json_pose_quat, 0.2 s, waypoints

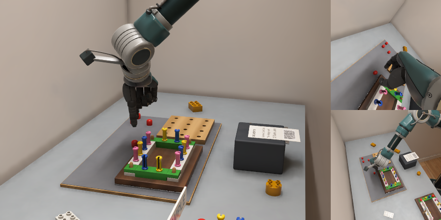R 274 -717 92, -1 1 -100, -67 -74 0, 20, tips 15 22 125, 15 71 126, 6 44 74, -10 40 66, -21 39 59. Base. Camera 829 74 443, -60 -73 -33, -77 64 0
{"arm": {"position": [0.274, -0.717, 0.092], "rotation": [0.002, -0.933, 0.359, 0.007], "gripper": 0.020, "thumb": [0.015, 0.022, 0.125], "index": [0.015, 0.071, 0.126], "middle": [0.006, 0.044, 0.074], "ring": [-0.010, 0.040, 0.066], "little": [-0.021, 0.039, 0.059]}, "base": [0.000, 0.000, 0.000]}

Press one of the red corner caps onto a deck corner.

{"arm": {"position": [0.269, -0.732, 0.082], "rotation": [-0.002, -0.935, 0.354, 0.005], "gripper": 0.015, "thumb": [0.015, 0.025, 0.124], "index": [0.015, 0.068, 0.125], "middle": [0.006, 0.043, 0.075]}}
